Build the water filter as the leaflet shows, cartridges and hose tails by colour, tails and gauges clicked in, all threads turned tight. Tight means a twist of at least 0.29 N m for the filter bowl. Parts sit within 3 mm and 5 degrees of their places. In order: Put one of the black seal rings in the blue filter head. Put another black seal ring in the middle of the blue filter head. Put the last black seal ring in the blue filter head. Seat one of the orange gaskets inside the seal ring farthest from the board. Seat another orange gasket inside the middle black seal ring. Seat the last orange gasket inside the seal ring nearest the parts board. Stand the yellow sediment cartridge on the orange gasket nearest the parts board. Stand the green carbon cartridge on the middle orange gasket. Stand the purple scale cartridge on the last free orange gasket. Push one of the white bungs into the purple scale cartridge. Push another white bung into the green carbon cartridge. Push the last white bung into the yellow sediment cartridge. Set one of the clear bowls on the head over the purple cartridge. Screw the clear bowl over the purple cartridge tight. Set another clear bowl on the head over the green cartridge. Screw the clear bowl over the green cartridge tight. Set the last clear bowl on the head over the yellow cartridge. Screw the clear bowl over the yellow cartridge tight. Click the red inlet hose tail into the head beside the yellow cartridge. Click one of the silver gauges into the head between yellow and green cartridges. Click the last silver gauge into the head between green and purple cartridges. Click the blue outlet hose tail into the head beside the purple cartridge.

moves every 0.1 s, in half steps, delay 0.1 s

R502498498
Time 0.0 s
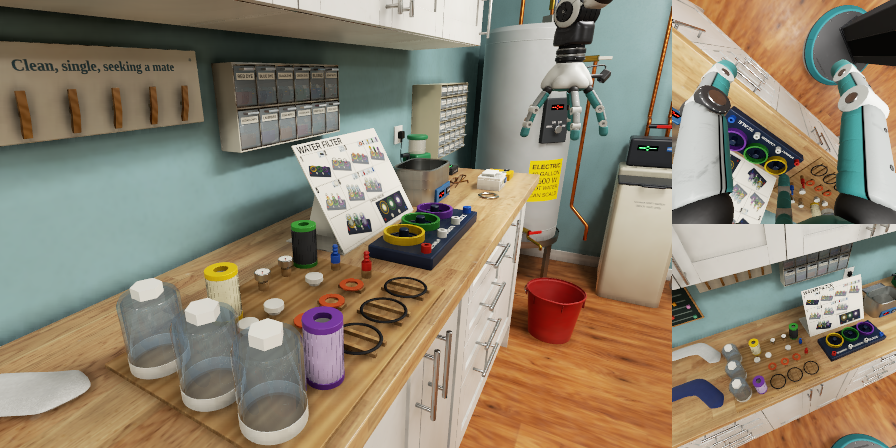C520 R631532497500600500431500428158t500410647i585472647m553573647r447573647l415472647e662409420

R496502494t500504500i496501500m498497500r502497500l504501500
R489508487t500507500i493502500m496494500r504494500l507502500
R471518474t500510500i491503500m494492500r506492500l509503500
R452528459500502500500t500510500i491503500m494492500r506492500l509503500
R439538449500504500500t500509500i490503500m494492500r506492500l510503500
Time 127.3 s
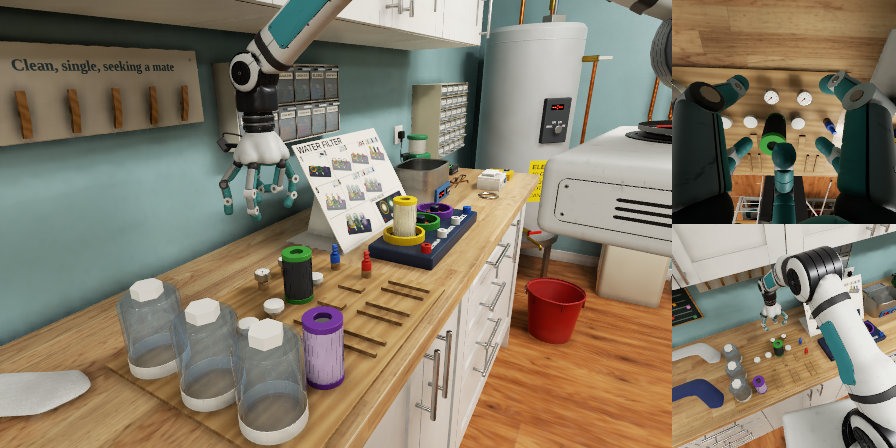C520 R461559446500600500600500509081t500426647i570477646m530541647r512483593l451484647e540444404

B509501500
hold
hold
hold
hold
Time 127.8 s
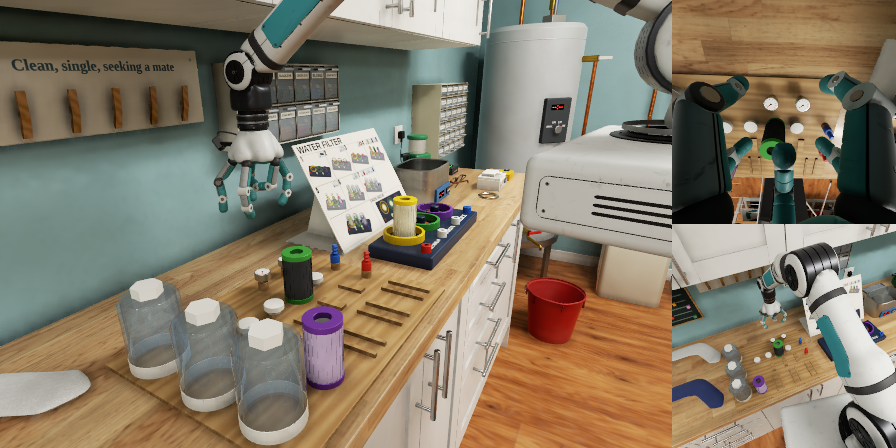C520 R459559448500600500600500509081t500426647i570477646m530541647r512483593l451484647e537444407

R502500500t500502500i499500500r499501504
R510500493500496500500t500511500i496501500m497497500r481526541l504501500
R519502483500488500500t500514500i492503500m497496500r463552553l505501500
R523504479500468500500t500514500i490503500m497496500
R525506479500448500500t500512500i489504500m497496500l505501500
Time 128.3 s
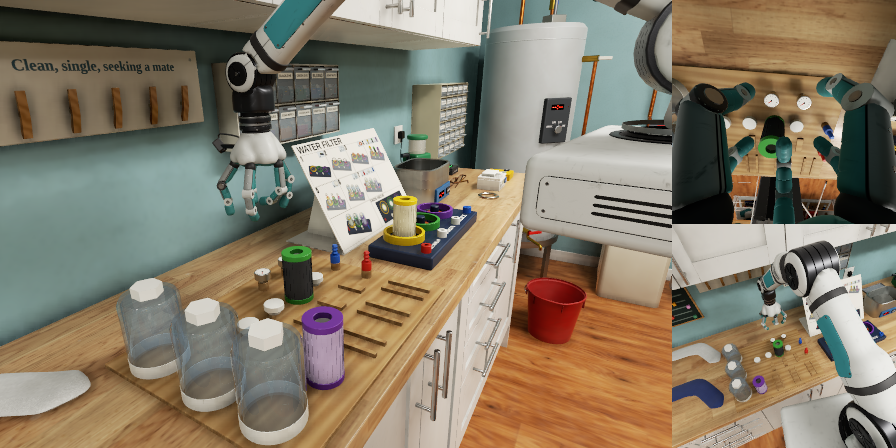C520 R461560446500600500599500516067t500438647i565479646m528539647r491512638l455485647e537443406

R523504481500428500500t500511500i489504501l504501500
R519504485500414500500t500511500i489504501l503501500
R515502489500410500500t500507500i489504500
R513500491500408500500t500505500i489503500
R515500491500408500500t500504499i497501499m497496499r502497499l504502499
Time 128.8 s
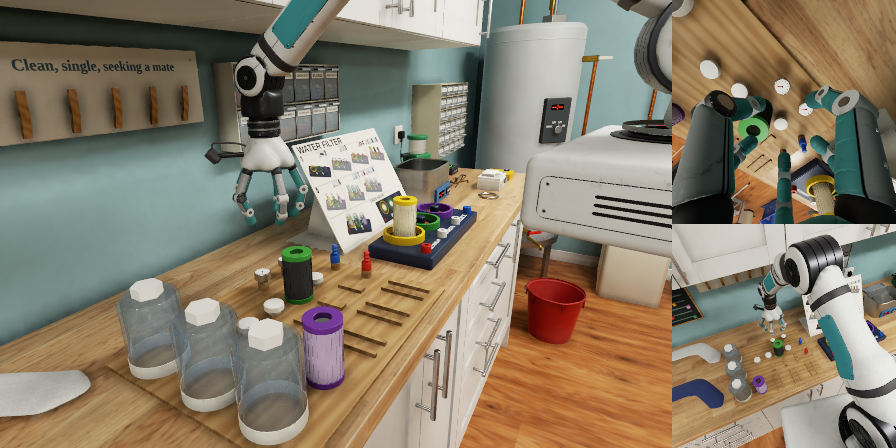C520 R465561442500600501561500579073t500453647i549484647m526535647r475535647l459486647e539439404

R513502491500408500500t500511497i488504497m491487496r508488496l515505496
R510502493500408500500t500502500i498501500m500500499r499500500l499500500
R510500493500408500500t500500501i499500500m501502500r498502500l498499500
R510500493500408500500t500496501i500500501m505507502r495507502l492497502
R513500491500408500500l496499501
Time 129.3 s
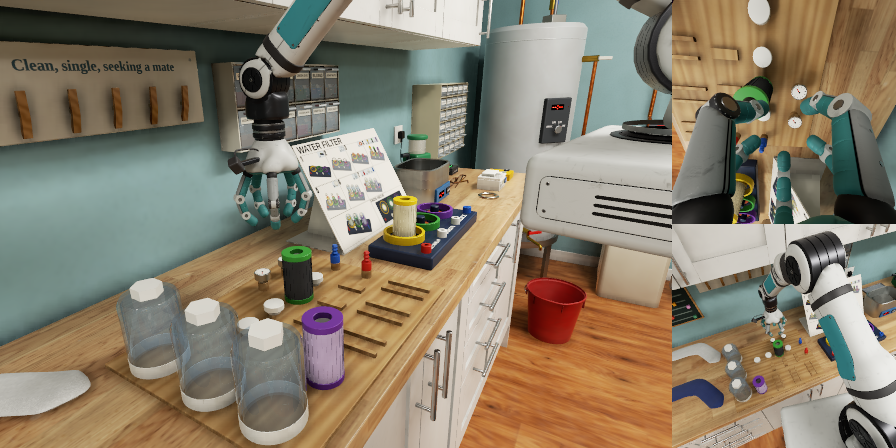C520 R467562439500600501478499598065t500458647i542487646m523532646r477532646l462488646e540437403

R513502491500408500500
R513502491500406500500
R513502491500406498500
R515500489500410498500
R515502487500418500500
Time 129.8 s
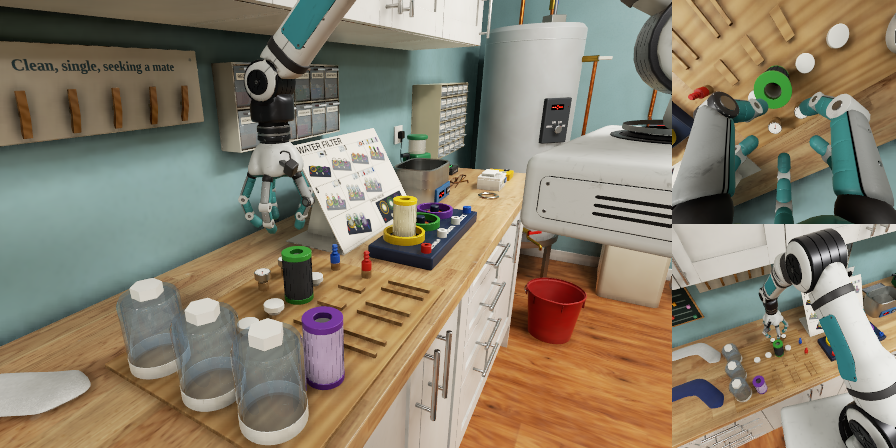C520 R470563437500600500411500545070t500457646i541487646m525535647r475535647l459487647e541436402

R517504485500430500500
R521504481500448500500
R525506479500464500500
R523504481500482500500
R519502485
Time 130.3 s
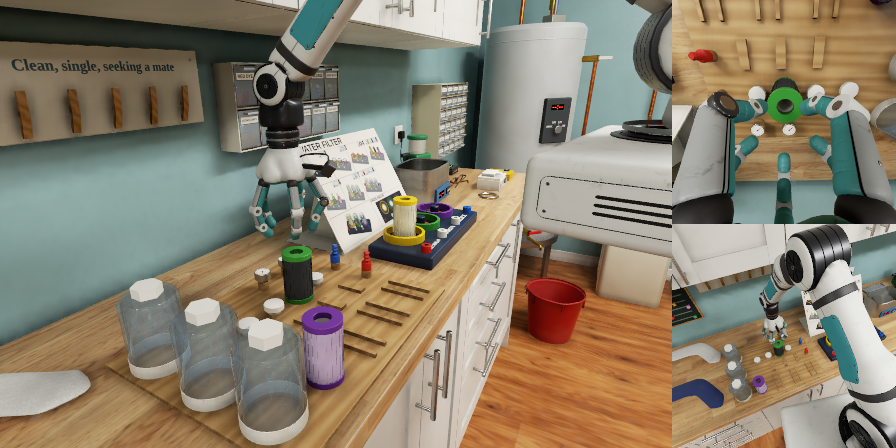C520 R475565432500600500400500495070t500457646i541487646m525535647r475535647l459487647e543433400

R513502491
hold
hold
hold
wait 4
R506512500
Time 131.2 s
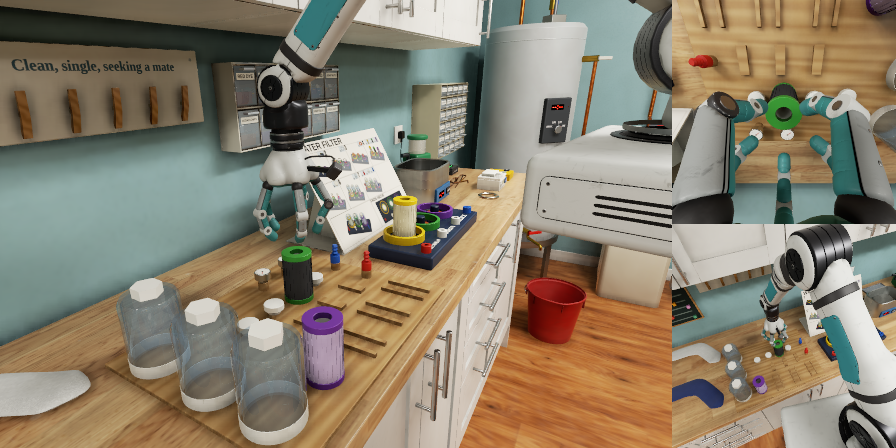C520 R476565430500600500400500495070t500457646i541487646m525535647r475535647l459487647e543432399

R508530498
R506546498
R504552500
R504542500
R504526500
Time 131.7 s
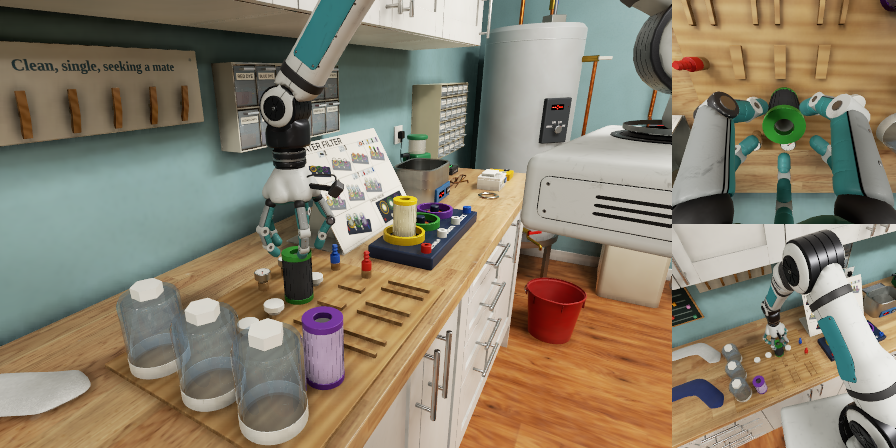C520 R477575430500600500400500495070t500457646i541487646m525535647r475535647l459487647e539437401

R504510500
hold
hold
hold
Rt500503500i497501500m498497500r502497500l503501500
Rt500504500i496501500m497496500r503495500l505501500
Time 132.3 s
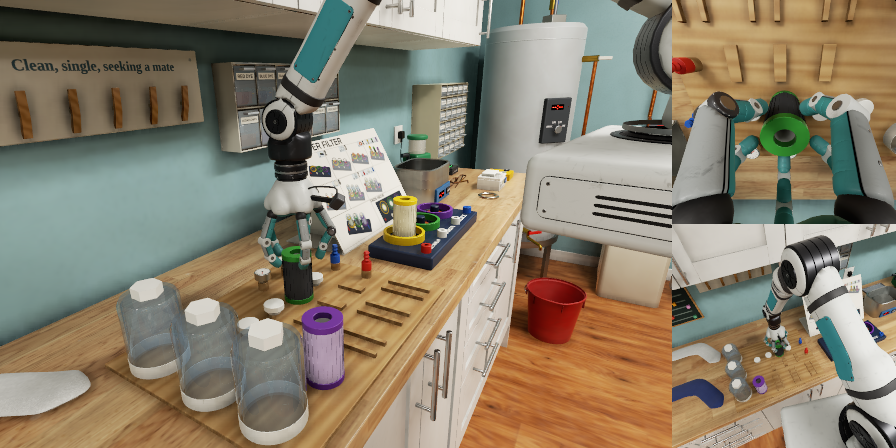C520 R477579430500600500400500495070t500457646i540487646m525535647r475535647l459487647e538439402

Rt500504500i496501500m497496500
Rt500504500i496501500m497496500r503495500l505501500
Rt500504500i496501500m497496500r503496500l505502500
Rt500504500i496501500m497496500r504496500
Rt500504500i496501500m497495500r504496500l505502500
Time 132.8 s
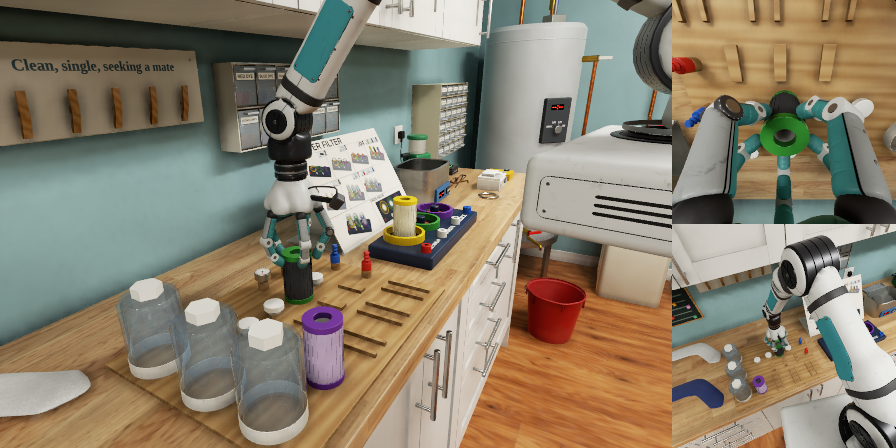C520 R477579430500600500400500495056t500463646i535489646m521529647r479528647l466489647e538439402

Rt500504500i501500500m500499500r501499500l500501500
Rt500504499i494502498m496494497r504494497l507502498
Rt500513495i480507492m487483491r513482491l520507491
Rt500522490i468511484m480473482r520473482l532510483
Rt500525487i466512480m478471479r521471479l534511479
R502490500t500524488i467512481m479471480l533511480
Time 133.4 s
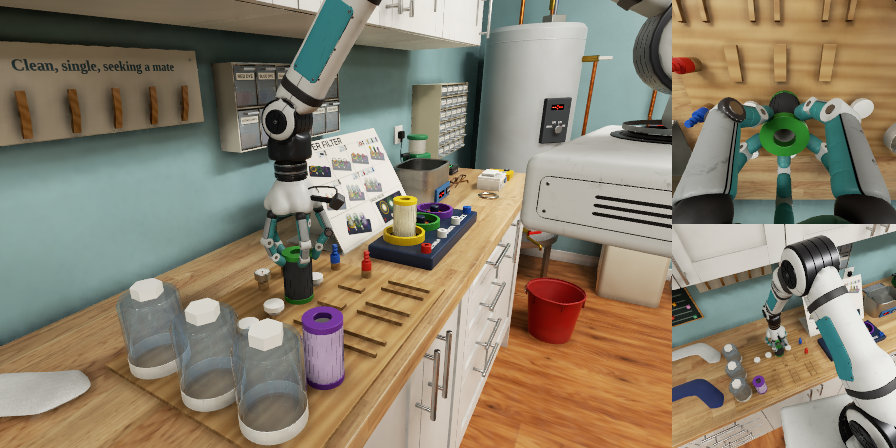C520 R477579430500600500400500495050t500467646i532489646m519527646r481526646l469490646e538439402

R502478500
R506460504
R509440513
R516434531
R525440553
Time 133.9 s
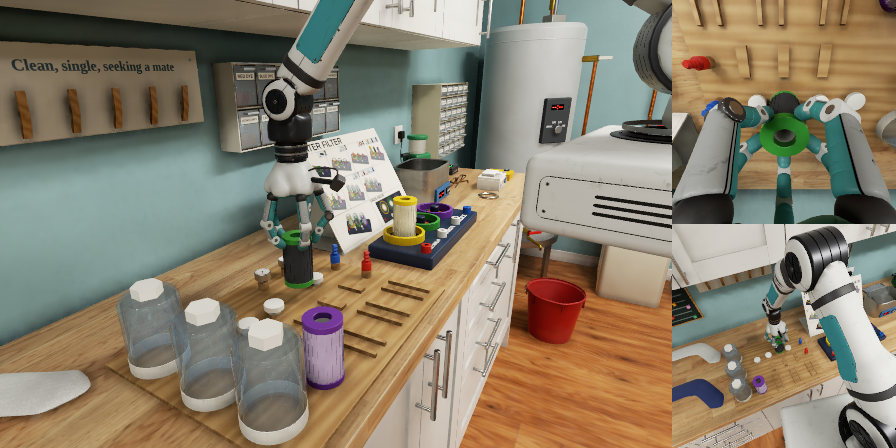C520 R478569432500600500400500495050t500467646i532489646m519527646r481526646l469490646e542434401

R534450572
R539462586
R543472590
R543478592
R545480593
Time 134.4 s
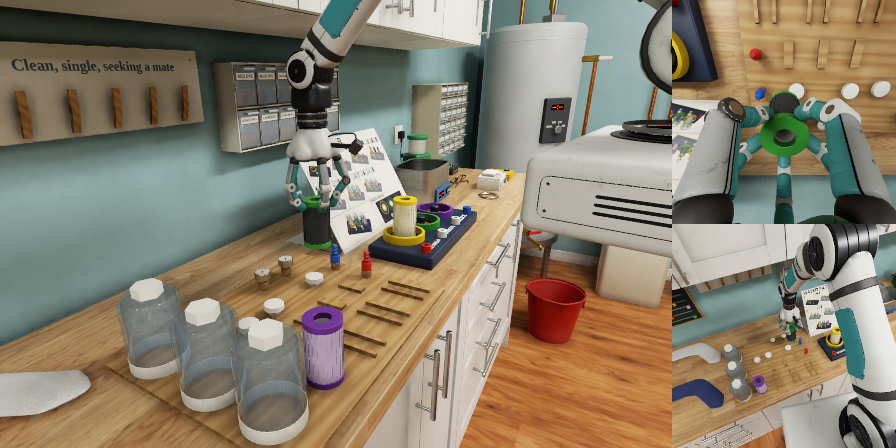C520 R488558454500600500400500495050t500467646i532489646m519527646r481526646l469490646e551430407

R549484591
R549488591
R551492591
R555492589
R557494587
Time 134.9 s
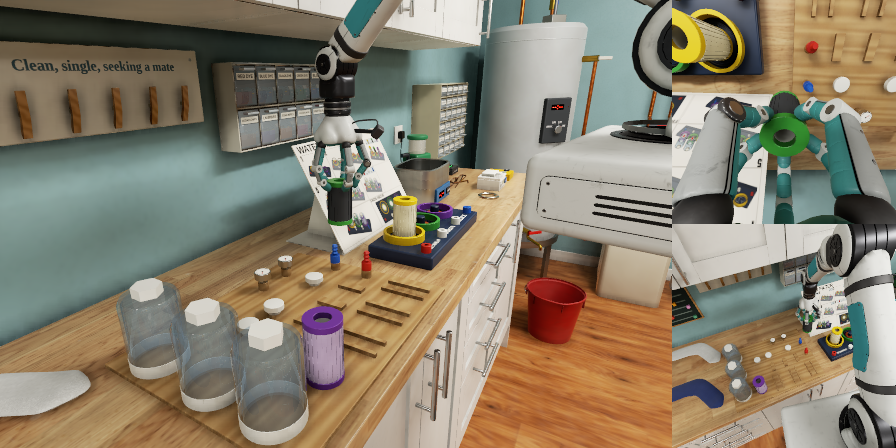C520 R500555479500600500400500495049t500467646i532489646m519527646r481526646l469490646e557432418

R562496583
R568498580
R574502574
R579504566i468513481m480471481r520471480
R585506559
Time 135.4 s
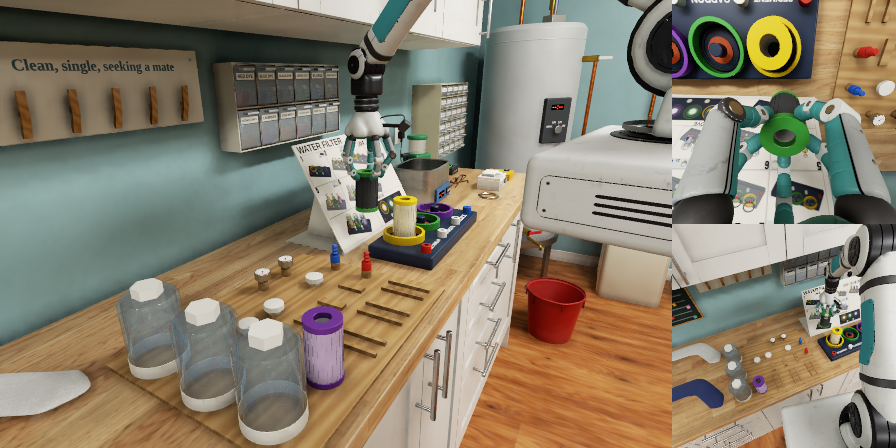C520 R518555501500600500400500495049t500467646i532489646m519527646r481526646l469490646e564436428

R592510547
R594512537
R595514527
R587514519
R571512512
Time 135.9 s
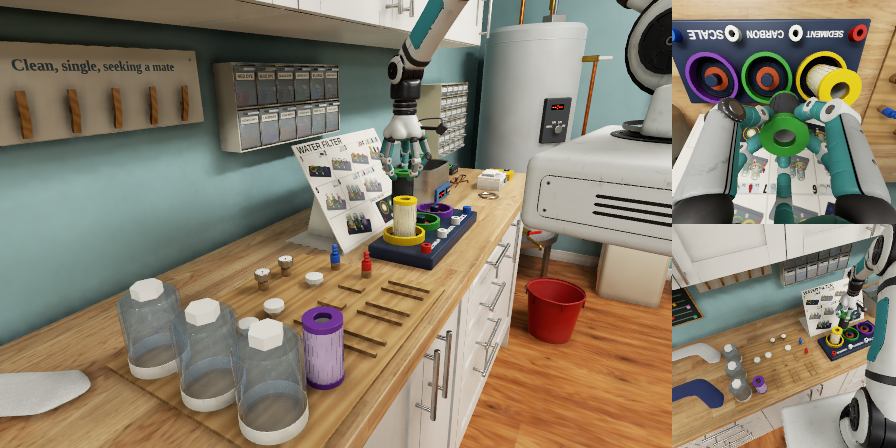C520 R543559512500600500400500495050t500467646i532489646m519527646r481526646l469490646e574437435

R554510507
R534506504
R520502499
hold
hold
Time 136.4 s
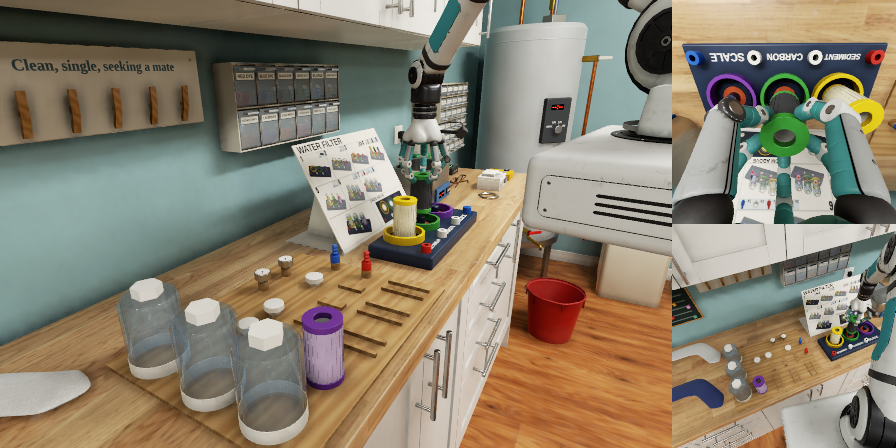C520 R554562514500600500400500495050t500467646i532489646m519527646r481526646l469490646e580437437

hold
hold
hold
R500498496
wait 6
R502508498
